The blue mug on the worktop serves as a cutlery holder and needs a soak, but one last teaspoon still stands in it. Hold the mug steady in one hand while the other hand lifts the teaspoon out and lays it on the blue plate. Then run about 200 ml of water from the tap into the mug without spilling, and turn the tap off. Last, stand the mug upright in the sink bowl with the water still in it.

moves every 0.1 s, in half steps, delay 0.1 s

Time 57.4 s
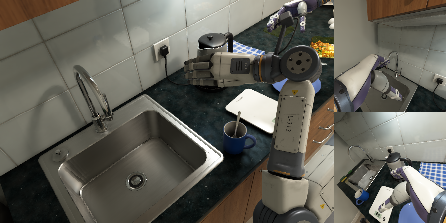C545 R594624468453554430422510561096t515488623i521606624m504606625r487607622l472604602e689661491 L515601385460563567590539517096t515512623i521394624m504394625r487393622l472396602e543640300

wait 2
Ri501500500r500489501l500498501
Ri502500500m501500500r500458494l502476507
Rm502500500r502436467l506446496
Rm502500500r503448447l507438468
Ri501500500r502476456l504462454
Rl502488463
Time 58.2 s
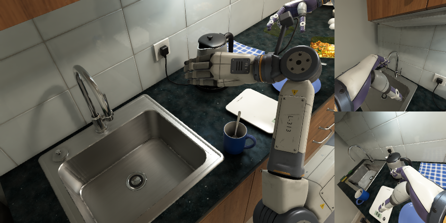C545 R594624468453554430422510561096t515488623i523606624m506606625r489543591l477550598e689661491 L515601385460563567590539517096t515512623i521394624m504394625r487393622l472396602e543640300

Rl500500484
Rt500501500i500499500m500499500r500501495l501500494
R495504489500502500500t500512501i500485501m500488500 L499506503499504498500
R486508473499508498500i500485501 L500512507499510498500
R475516452498514497500t500514501i500487500m500488500 L500524514495518496500
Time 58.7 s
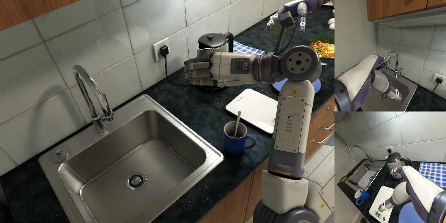C545 R594625467452554431422510562096t515491624i524601625m506603625r490540567l479539560e689661491 L515601386461563567591539516096t515512623i521394624m504394625r487393622l472396602e543640300

R464524433497518495500t500512500i500489500m500488500 L501534519494526495500
R455532419496522493500t500513500i500488500m500488500e442514479 L500542522493532493500
R452536414497526492500t500513500i500488500m500488500e428516472 L500546522493534493500
R452538414497526492500t500512500i500488500m500488500e422516463 L500546522492534491500
R450540416496526493500t500510500i500488500m500488500e427498474 L502546521492534491500
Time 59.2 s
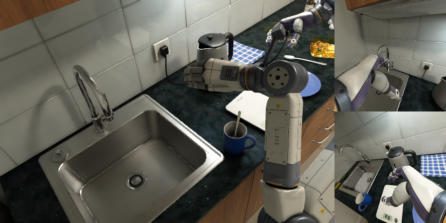C545 R584632450443555438435516574054t515512624i524579625m506583625r490540566l479539559e677664486 L516610391481569570594534492096t515512623i521394624m504394625r487393622l472396602e547650301

R451542417496526493500t500509500i500495500m500488500e434472492 L503548519493534493500
R452544422496526493500t500508500i500495500m500495500e433454497 L504550517491534494500
R450546423494526492500t500503500i500498500m500496500e425446493 L505550514491534494500
R450548423496526491500t500499500i500499500m500499500e416440482 L505550511492534491500
R450548423497526492500t500505499i500497499m500495499r500500499e412436473 L506552508492534491500
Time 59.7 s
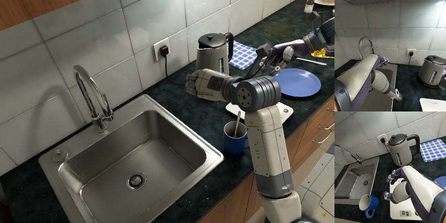C545 R570643428434556451456523587028t515525625i524568626m506569625r490540566l479539559e657657482 L518624396508575566588526460096t515512623i521394624m504394625r487393622l472396602e551657301

R453544428496526493500t500501500i500499500m500499500r500500499e414434466 L507554507492534491500
R462536441496520493500t500506499i500497499m500498499e429442466 L509556506493534493500
R474526457497514495500t500499500i500501500m500501500r500500501e448456470 L511556502493534493500
R486516476498508497500e470472481 L513558498490534492500
L514558495490534492500
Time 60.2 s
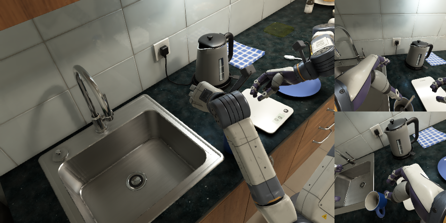C545 R559654412428559463475528593022t515528624i524565625m506566625r490540566l479539559e638642474 L521638397533578553572516432096t515512623i521394624m504394625r487393622l472396602e554660301

L516560492490534492500
R501500502500500500500 L517564486492534491500
R500500500 L518564480493534493500
L517560479493532493500
L515550480492526496500
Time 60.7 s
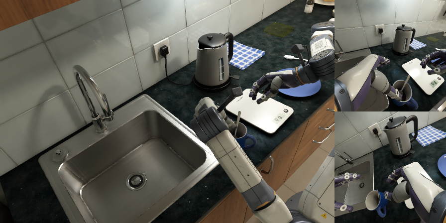C545 R558655411428559464477528593026t515526624i524567625m506567625r490540567l479539559e636641473 L526655393553578533547505412096t515512623i521394624m504394625r487393622l472396602e555662301

L512538485493518497500
L509522492496510498500
L504508495499504498500
hold
L498500501
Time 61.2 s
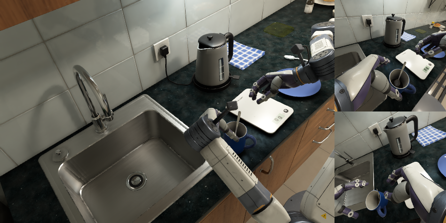C545 R558655411428559464477528593026t515526624i524567625m506567625r490540567l479539559e636641473 L529663389559578521534500406096t515512623i521394624m504394625r487393622l472396602e556663301

hold
hold
hold
R496502498i500501500r500500499e498490504 L507514503
R493506497t500505499i500499500m500498499l500501499e495482503 L513528505r500503500l500502501
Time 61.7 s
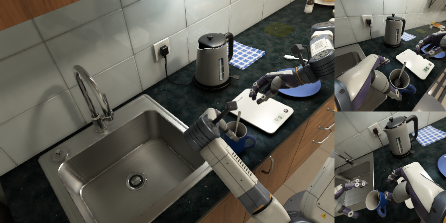C545 R558655411428559464477528593026t515526624i524567625m506567625r490540567l479539559e636641473 L529664390559578521534500406096t515512623i521394624m504394625r487393622l472396602e556663301

R491508497t500499500i500501500m500501500l500501500e494480502 L519540507t500493502i500503501m500502500
R491508497t500505499i500498500m500498500e494484499 L523544509t500498501m500503500
R491506497t501510498i499496499m500496499r500500497l500500498e493484497 L526544509t500491502i500505501
R492506496t501515497i499493499m500493498e493484497 L526538509t500501500i500501500
R492508496t500496501i500502500m500501500r500500501l500499501e494478502 L523532509i500499500
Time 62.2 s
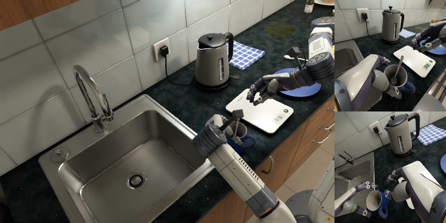C545 R555657410428559464477528593015t516534623i523564624m506564624r490540564l479540558e635636474 L535675392559578521534500406094t515507625i521399626m504396625r488396622l472398603e562668300

R492508496i501503501r500500502l500500502e494478502 L517524508t500502500i500504500m500505500r500505500l500501501
R492508498m500505502e494482499 L511516505i500506500
R492506498r500500501e496482501 Lm500505500r500505500
R493506497e494480499 Li500504500m500505500r500505500l500503501
R493508497e494482499 Li500505500m500505500r500505500l500503502
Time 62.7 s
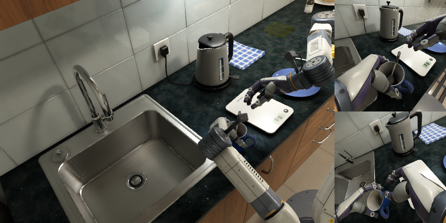C545 R553659409428559464477528593024t515527624i524566625m506566625r490540566l478539559e633631473 L538679393559578521534500406091t515509624i521404625m504402625r488402622l472399604e565670300

R491508497 Li500505500m500505500r500505500
R491508497 Li500505500m500505500r500505500l500499500
R492506496 Li500505500m500505500r500505500l500501500
R492506496 Li500505500m500505500r500505500l501502501
R491508497 Li500501500m500505500r500505500l501504502
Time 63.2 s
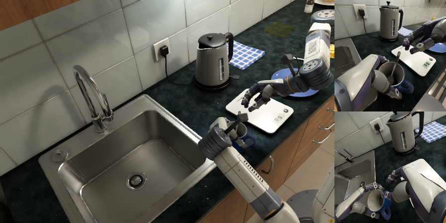C545 R551661408428559464477528593024t515527624i524566625m506567625r490540566l478539559e632629472 L538679393559578521534500406083t515509624i521411625m504410625r488410621l472402606e565671300

R492508498 Li500499500m500505500r500505500l500505502
R496504498 Lt500486503i500506500m500502500r500505500l500511503
Lt501471503i500514499m500506499
Lt501460502i500520499m500509499r500505500
Lt501466501i499520499m500511499r500506500
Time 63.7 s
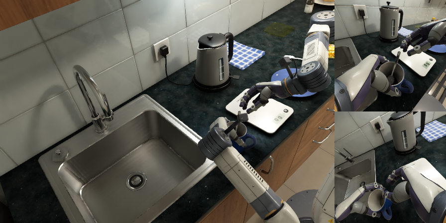C545 R550662407428559464477528593024t515527624i524566625m506567625r490540566l478539559e631630471 L538679393559578522534500406074t515501626i521412625m504411625r487414622l473414610e565671300

R497502499t500501500 Lt501470499i499522498m500514498r500507500l500501500
R489506495t500505499i500498499m500498499r500500499l501500499 Lt500471499i499523498
R482510488t500500501i500501500m501500500r500501500l501500500
R477514484t500503500i500499500m500498500r500500499
R475518485t500506499i499497500m500497499r500500497l500500498
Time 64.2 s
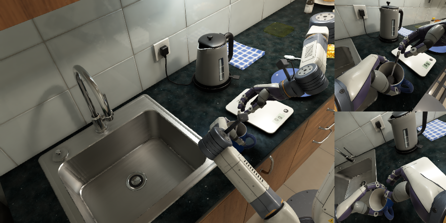C545 R547663406428559464477528593021t515529624i524566625m506566625r490540566l479539559e630630469 L538679393559578522534500406071t516498626i521413625m504412625r487415622l473416610e565671300

R478518489t500501500i500498500m500499500r500500501l500500501
R483516492t500498500r500500501l500500501
R491508497 Lt499472500r501507499
R496502498
hold
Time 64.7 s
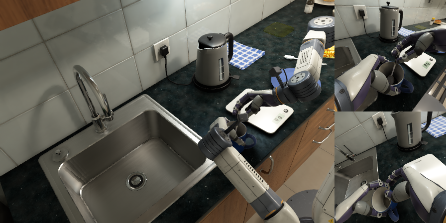C545 R543667403428559464477528593019t515530624i524564625m506565625r490540566l479539560e627632465 L538679393559578522534501406071t515498626i521413625m504412625r487416622l473416610e565671300

Rt500504500i500496500m500495500
hold
Ri500496500m500495500
Rt500503500i500496500m500495500
Rt500503500i500496500m500495500
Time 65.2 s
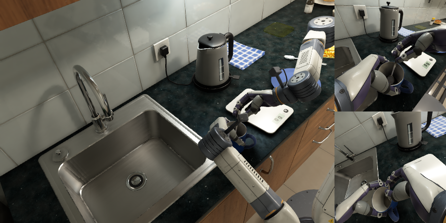C545 R543667403428559464477528593011t515533624i524560625m506559625r490540566l479539560e627632465 L538679393559578522534501406071t515498626i521413625m504412625r487416622l473416610e565671300

Rt500503500i500496500m500495500
Rt500504500i500496500m500495500
Ri500496500m500495500
Rt500504500i500495500
Rt500504500
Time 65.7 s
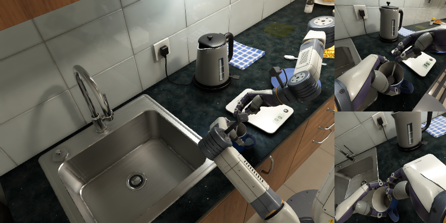C545 R543667403428559464477528593000t515538624i524554625m507552626r490540566l479539560e627632465 L538679393559578522534501406071t515498626i521413625m504412625r487416622l473416610e565671300

Rt500501500i499500500
Rt500505498i499499499m499497498r500500499l500500499
Rt501509496i499497498m499495497r500500497l500500497
Rt501510496i499496498m499494497l501500497 Lt498472500
Ri499496499r500500497
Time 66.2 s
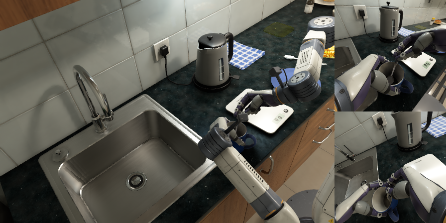C545 R543667403428559464477528593000t516540623i523551625m506551625r490540564l479539558e627632465 L538679393559578522534501406071t515498626i521413625m504412625r487416622l473416610e565671300

Rt500508498r500500497l501501498
Rl500500498
Rr500500497l500500498
Rt499509497i499496498m500494497r500500497l500500498
R500496500l500501498
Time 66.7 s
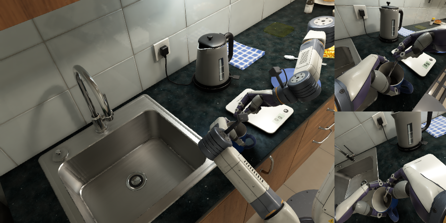C545 R543667403428559464477528593000t516541624i523551625m506550625r490540560l479540555e627632465 L538679393559578522534500406071t514499625i521413625m504412625r487415622l473416610e565671300

R500482500r500501497l500501498
R501462502
R501436502
R501418504r499501499l500501499e495444503
R501412502e495416503 Lt500472500m501513499
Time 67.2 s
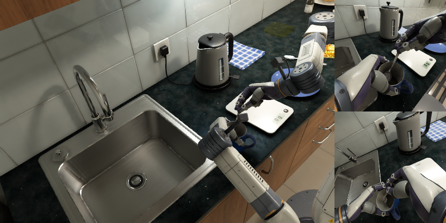C545 R543657404428559464477528593000t516541624i523551624m506550625r490541557l478541552e627628466 L538679393559578522534500406071t514499625i521413625m504412625r487415622l473416610e565671300

R501416502e501404504
R501432502r500502499l500500499e504414502
R499452503e505428497
R500476500
R500494500
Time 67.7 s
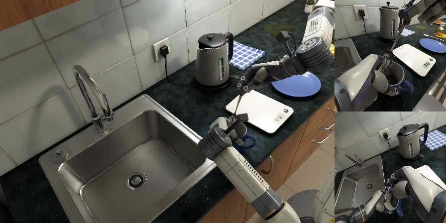C545 R543639404428559464477528593000t516541624i523551624m506550625r490543556l478542551e627606466 L538679393559578522534501406071t514499625i521413625m504412626r487416622l473416610e565670300

L500500500
hold
R501500502499502498500
R512498511495504496500e510484510
R525498522490506492500e520468518 Lt501473500i498522498r501507500
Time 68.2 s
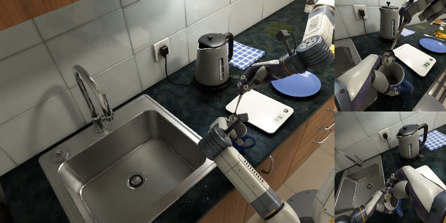C545 R543639405428560464478529593000t516541624i523551624m506550625r490543556l478542551e627605466 L538679393559578522534500406071t514499625i521413625m504412626r487416622l473416610e565671300

R541496540484510487500e534468535
R553496553479514483500e546470546
R559496559475516481500e556462551
R562500559475516481500e562466552
R563504561475516478500t498508497m500494498
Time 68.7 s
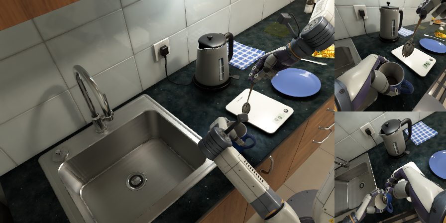C545 R556638417432562462494547588000t516541624i523551624m506550625r490543556l478542551e637596476 L538679393559578522534501406071t515499625i521414626m504413626r487416622l473416610e565671300

R563508561475516478500
R562512562474516479500
R560516561474516479500
R563520561474516479500
R563522561474516479500
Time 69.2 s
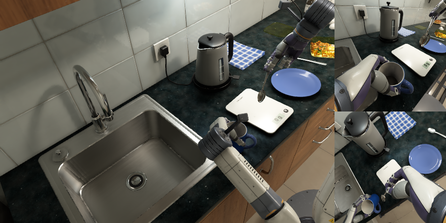C545 R573641433438565456517566574000t516541624i523550624m507550626r490543556l478542551e654599490 L538679393559578522534501406071t515499625i521414626m504413626r487416622l473416610e565670300

R563526561474518479500
R563530561475518478500
R560534561475516478500t498507497i500497499m499495497
R560536561474516479500t497506498i500498500
R562538559474516479500t497505499m499496498
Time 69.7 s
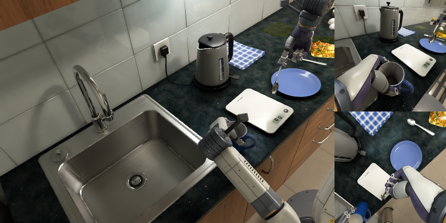C545 R590649449443565450541575552000t516540624i523550624m507550626r490543556l478542551e674608501 L538679393559578522534501406071t515499625i521414626m504413626r487416622l473416610e565670300

R563540561475516481500t497503499i499500500m499497498r500499501l501500501
R562540559475516481500r500499502l501499502e574528510
R563540561474516479500r500499503e571522505
R560540561475516478500m500497499l500499502 Le495494496
R560540561475518478500
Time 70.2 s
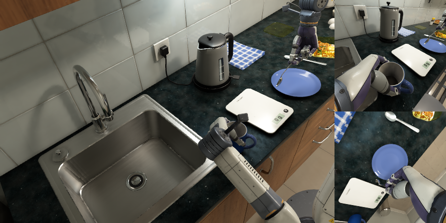C545 R607660465446562443561575526000t514539624i523551625m506550625r490542558l479541553e695617504 L538679393559578522534501406071t515499625i521414626m504413626r487416622l473416610e565671300

R561542558475518481500
R560548556475516481500t499505498i500498499m500496498
R545560545477514480500t499506498r500500499
R527574530478514481500i500498499m499495497l501501499
R513580513483512485500r500501498
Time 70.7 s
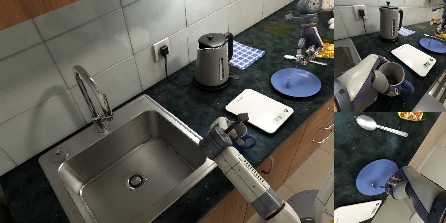C545 R622673479448558437576566499000t515540624i523550624m507550626r490542559l478540553e708624503 L538679393559578522534500406071t515499625i521414626m504413626r487416622l473416610e565670300

R505574504488508489500t499505499i500499500m499496498l500501499
R500554500494504495500t499503499m500497498r499500500
R499536498r500499501l500500501
R499518498t499504498l501499501
Rt499506498i499497499m500497499
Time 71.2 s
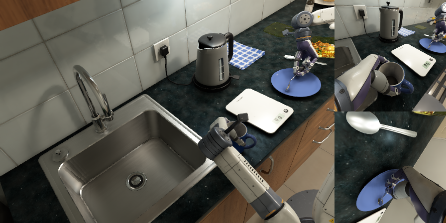C545 R623688479449556435579560490000t515539624i524551625m506550625r490542558l478541553e707632502 L538679393559578522534500406071t515499625i521414626m504413626r487416622l473416610e565670300

Rt500507498r500500499l500500499
Rr500501499
Rt500506498m500498499
Rt500502499i500499499m500499499r500500501l501500500
Rt500499500i500501500m500501500l501500501
Rt500496500i500504500m500503500
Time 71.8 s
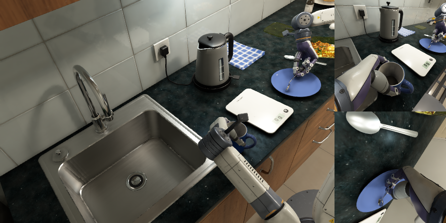C545 R623688479449556435579560490000t515539624i524551625m507550625r490542558l478541552e707632502 L538679393559578522534500406071t515499625i521414626m504413626r487416622l473416610e565670300

Rt499494500i500505500m500505500
Rt499492500i500509500m500511499r500500502l500499502
Rt500495500i500507500m500509500
Rt500499500m500505500l501498503
R500498500t500497500i500505500m500505500r500500502l501498503 Lt499473500i499521498m501511498
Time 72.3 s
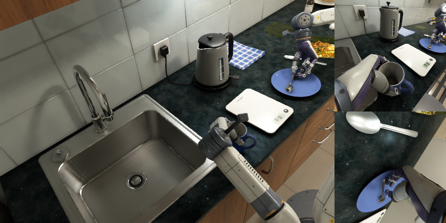C545 R623688479449557435579560490014t515531624i524560625m507561625r490542560l478540555e707632502 L538679393559578522534500406071t515499625i521414626m504413626r487416622l473416610e565670300

R500482500m500504500
R498462501t500494500i500506500m500506500r500500502l500500502 L500498500
R492442503508496504500t500494500i500506500m500506500r500500502 L500482500
R485434503515492512500l500500501 L499464503500498500500
R481442503521488517500r500500502l500500501 L501454519500488500500
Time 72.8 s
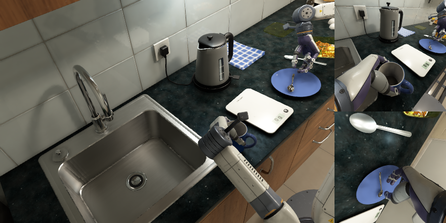C545 R621679480449558437578562494027t515526624i524568625m507568625r490542563l479539558e707629503 L538676393559578521534500406071t514500625i521414626m504413626r487416622l473416610e564669300

R478456503524486518500r500499501l500500501e498470504 L504456538500478500500
R476464504525484519500r500499501 L504470553500470500500
R475470505525484519500r500499501 L503486558500466500500
R473472504525484519500 L504494560500464500500
R473470504526484521500r500499501 L507494560500464500500
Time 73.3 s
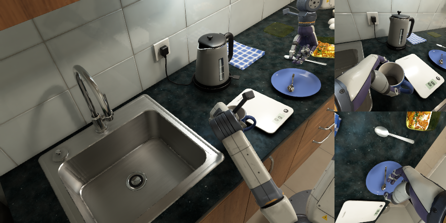C545 R615668481447562443565573519030t515524624i524570625m507570625r490541565l479539559e706622503 L539669405553578535555500417071t514500625i521414626m504413626r487417622l473416610e560668301

R476470504526486521500 L507494560500464500500
R476470504525486519500 L507494560500464500500e480510535
R476470504525484519500 L505494557500466500500
R476472504525484519500 L504494553500470500500
R476472504525486519500 L504496541500476500500
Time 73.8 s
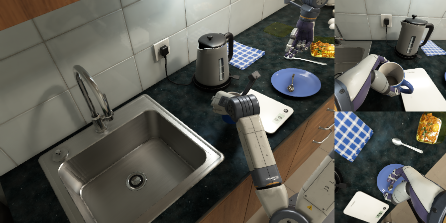C545 R608660482443565450547576545030t515524624i524570625m507570625r490540566l479539559e705618504 L540668422539578549579499438071t514500625i521414626m504413626r487417622l473416610e555669309

R481474503522488519500 L504496527501484502500
R485480503517490515500 L503498512500492500500
R489486502511494509500 L502498503
R494494499505496504500
Lt501473500m500511498
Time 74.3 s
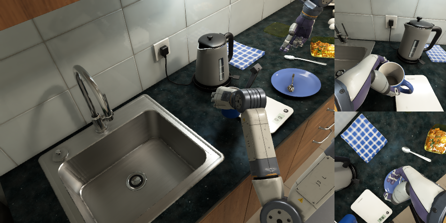C545 R603655484439565455532572561030t515524624i524570625m507570625r490540566l479539559e705616504 L540668427534578553585500447071t514500625i521414626m504413626r487417622l473416610e553672316

R500500500
hold
hold
B500504500
B500512500
B499520500
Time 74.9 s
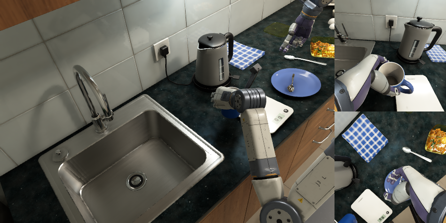C545 R603655483439565455532573561030t515524624i524570625m507570625r490540566l479539559e705616503 L540668427534578553584500446071t515500625i521414626m504413626r487417622l473416610e553672316

B499529500
B500536499
B499544499
B498549499
B499555500
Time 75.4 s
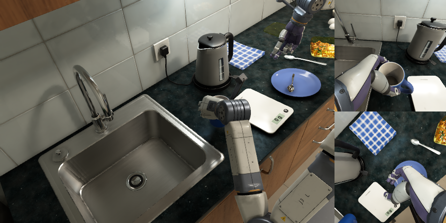C545 R588655472439565455532573561030t515524624i524570625m507570625r490540566l479539559e692616493 L525668415534578553584500446071t515500625i521414626m504413626r487417622l473416610e540672305

B499560499
B498564499
B498568499
B498570499
B498572499
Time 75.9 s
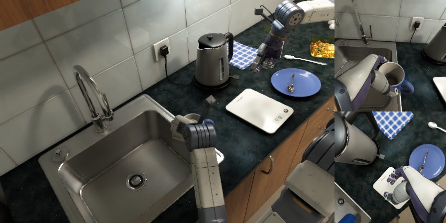C545 R562655450439565455532572561030t515524624i524570625m507570625r490540566l479539559e667616472 L499668394534578553584500446071t515500625i521414626m504413626r487417622l473416610e514672285

L499498498 B498571499
B498570499
B498569499
B498566500
B498563500
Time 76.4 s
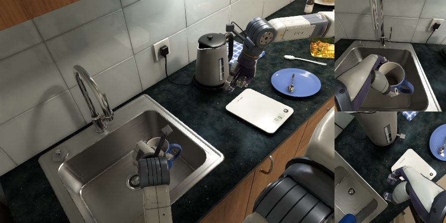C545 R533655426439565455533572561030t515524624i524570625m507570625r490540566l479539559e638616448 L469668370534578553584500446071t515500625i521414626m504413626r487417622l473416610e484672261

B498558499
B498553499
B498546499
B499539500
B499532500
